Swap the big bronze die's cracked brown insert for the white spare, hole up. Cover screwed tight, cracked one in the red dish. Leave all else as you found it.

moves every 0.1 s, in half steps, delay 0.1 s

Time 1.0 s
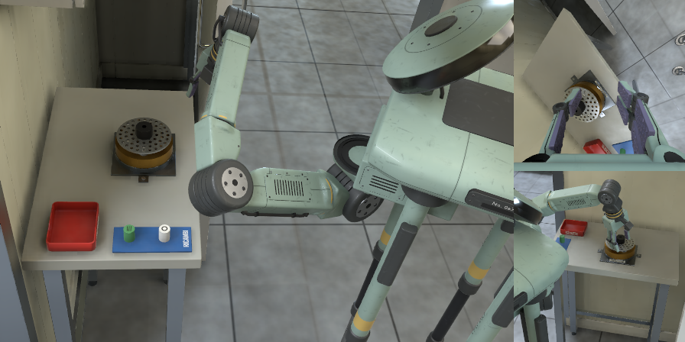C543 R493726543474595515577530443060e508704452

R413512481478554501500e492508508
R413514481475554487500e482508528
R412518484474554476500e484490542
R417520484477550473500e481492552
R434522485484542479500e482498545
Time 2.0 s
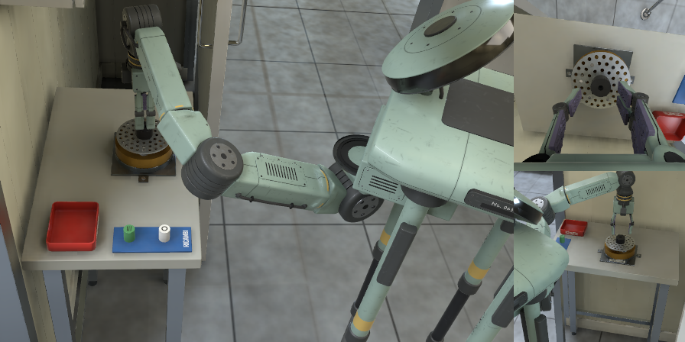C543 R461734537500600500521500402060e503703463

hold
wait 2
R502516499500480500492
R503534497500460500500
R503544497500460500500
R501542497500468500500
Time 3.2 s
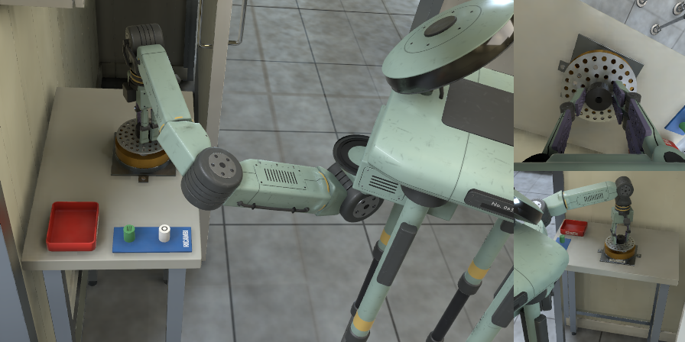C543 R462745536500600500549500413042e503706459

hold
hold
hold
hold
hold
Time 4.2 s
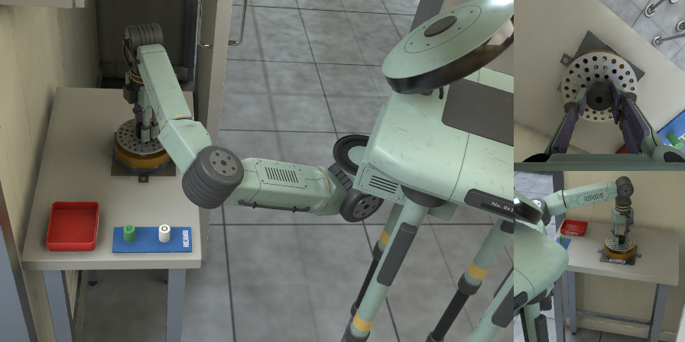C543 R462745537500600500570500429037e504704459

R502500499500378500500
R502500499499380498500e507484501
R502500499499380498500e503494501
R502500499500380500500e499502498
R502500499502378499500e499502498
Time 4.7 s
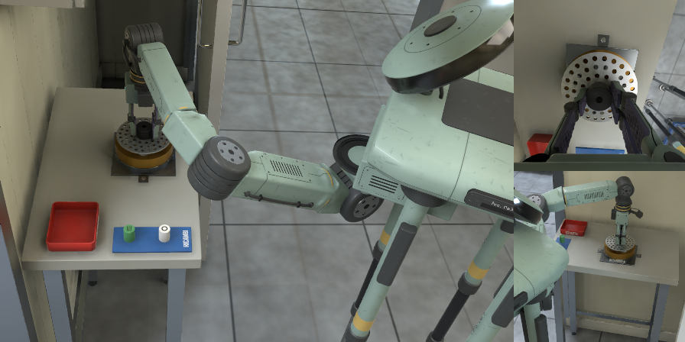C543 R461745537499600500596501529037e506699460

R504500498502378499500e502498499
R504500498502378499500e500502500
R504500498501378497500e498502501
R504500498501380497500e497506499
R504500500502380499500
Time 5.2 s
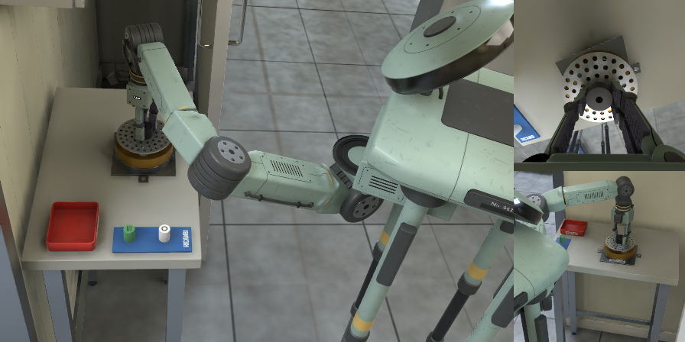C543 R461745537499600500514501599037e507699460

R504500500502378499500e499502498
R504500500502380499500e498504496
R503500501502380499500e496512495
R503500501502382499500
R503500501502390499500e508486499
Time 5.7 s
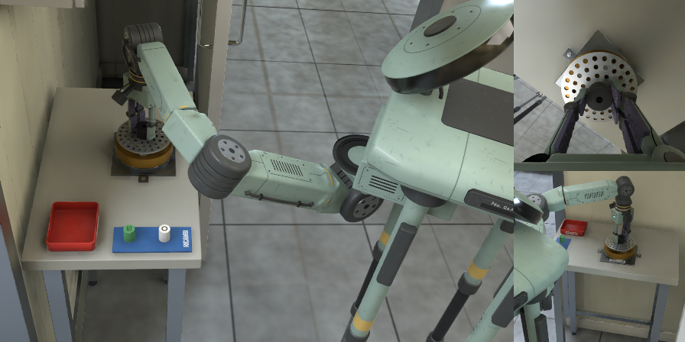C543 R461745536500600499418500557037e506699460

R503500501502408499500
R503500501502444499500
hold
R503500501500498500500
hold
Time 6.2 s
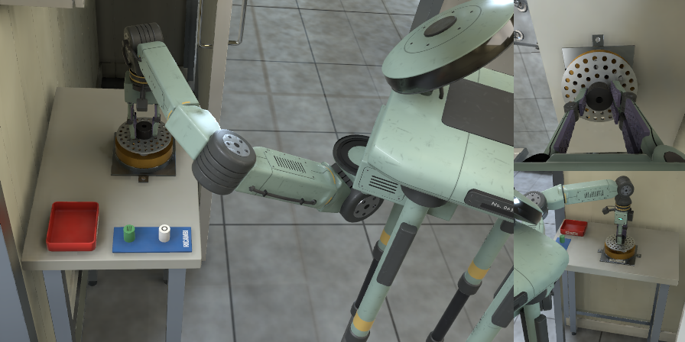C543 R461745536500600500400500493037e508695460

R500500500500500500500
hold
hold
hold
R500500500500500500510
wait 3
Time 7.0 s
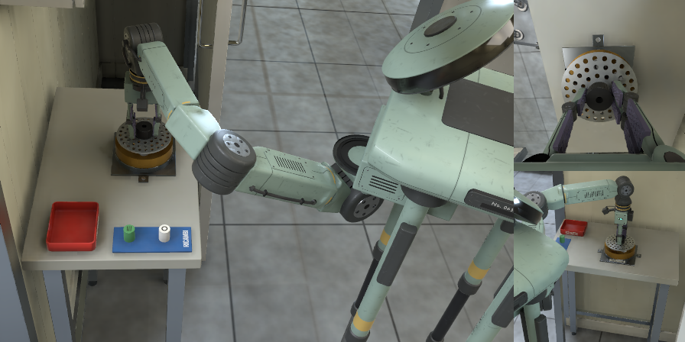C543 R461745536500600500400500492045e508695460

R500500500500504500500
R501500502500528500500
R503500501500558500500
R503500501500586500500
R500500500500608500500
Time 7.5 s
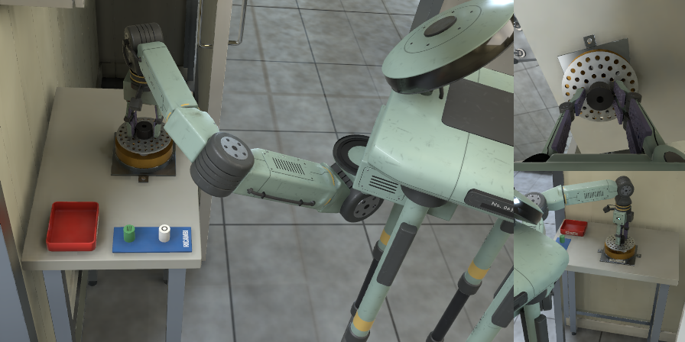C543 R462744536500600500402500521047e508697460

R500500500500620500500
R500500500500622500500
R500500500500624500500
R500500500500620500500
R500500500500622500500
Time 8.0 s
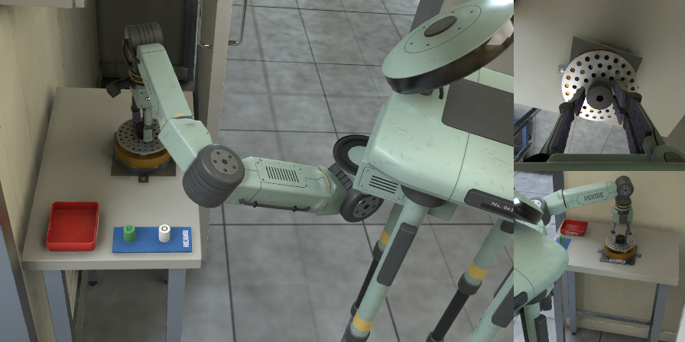C543 R462744536500600500474500597047e504704459

R500500500500620500500e495512502
R500500500500622500500e498504501
R500500500501622502500
R500500500501624502500e502496499
R500502500500622500500
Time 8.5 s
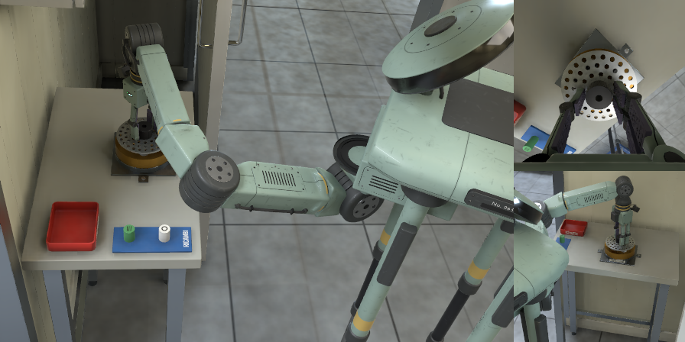C543 R462744536500600500575500566047e502709460

R500500500498622501500e499500503
R498500501500622500500e501494502
R500500500500622500500
R500500500500620500500e499506498
R500500500500620500500e502496499
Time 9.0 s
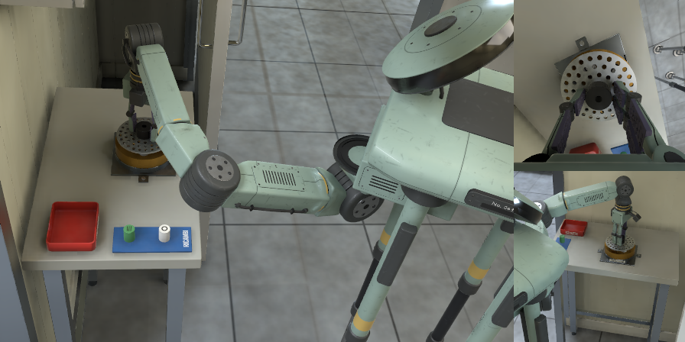C543 R462744536500600500592500461047e503708460

R500500500500622500500
R500500500500620500500e502496499
R501502502500620500500e502496499
R500498500500620500500
R500498500500622500500e502498499
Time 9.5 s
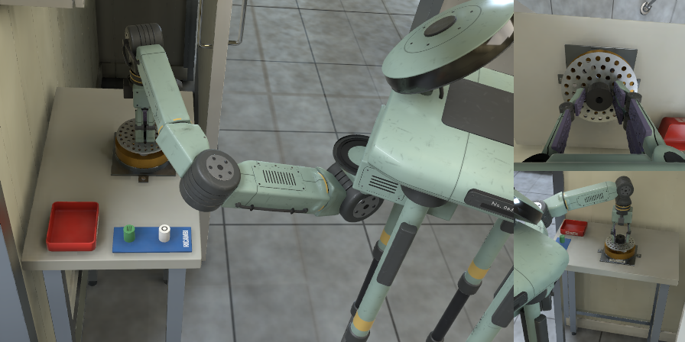C543 R462744537500600500505500400047e503708460

R500502500500608500500
R500500500500588500478e500502500
R500500500500556500500
hold
R500500500500504500500
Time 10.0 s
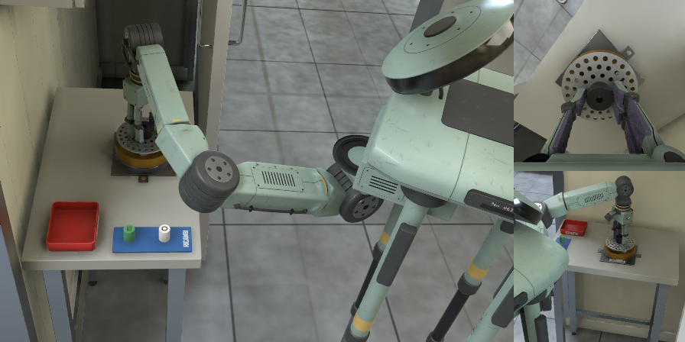C543 R462744536500600500434500425039e502709460

hold
hold
hold
hold
hold
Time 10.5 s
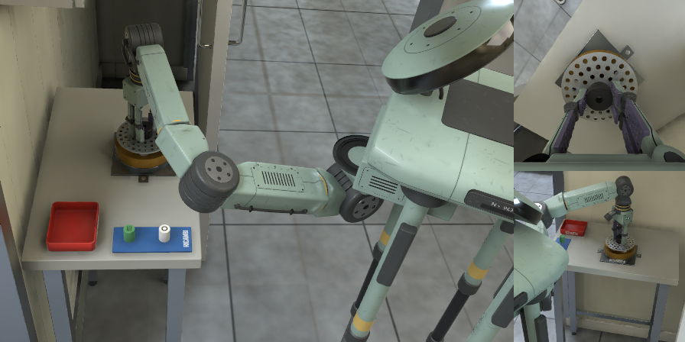C543 R462744536500600500434500425037e502709460

hold
R501500502500468500500
R501500502500432500500
R501500502500404500500
R500500500500390500500
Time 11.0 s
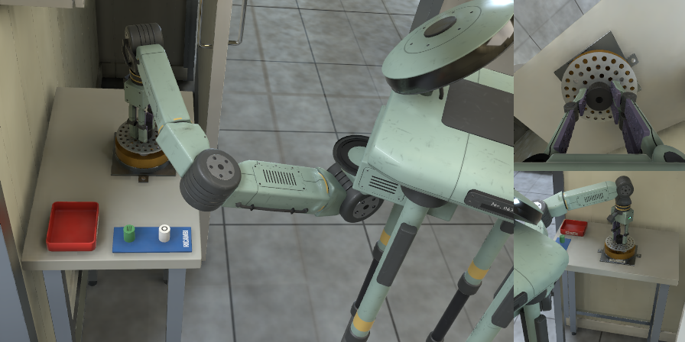C543 R462744536500600500461500408037e503708460

R500500500500380500500
R500500500500378500500
R500500500500376500500e517462499
R500500500500378500500e511478500
R500500500500382500500e504494498
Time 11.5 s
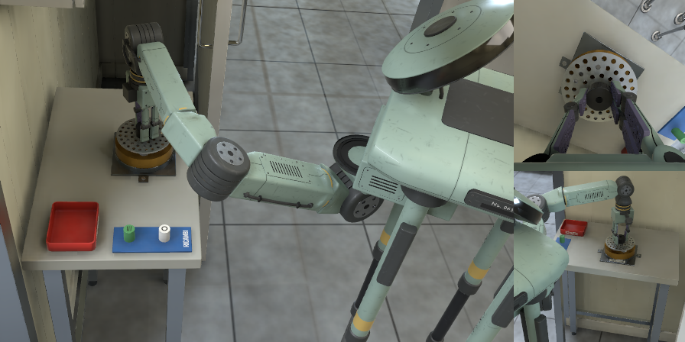C543 R462744537500600500565500424037e506700460

R502500499500378500500e502496499
R502500499500380500500e501500497
R502500499500378500500e499504498
R502500499500380500500e499506498
R502500499500380500500
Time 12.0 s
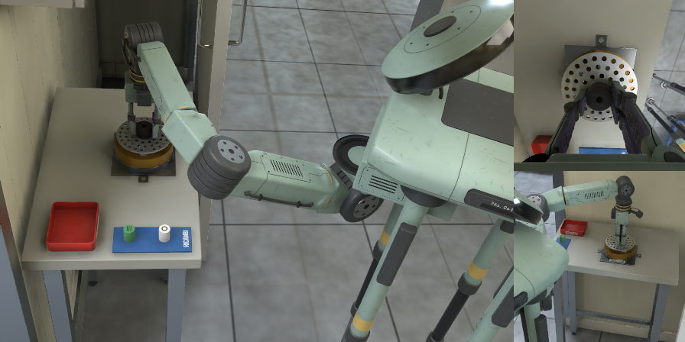C543 R461744537500600500597500526037e506699460

R502500499500378500500e501502497
R504500498500380500500
R504500498500378500500e497508497
R504500498500382500500
R504500498500378500500e497506499
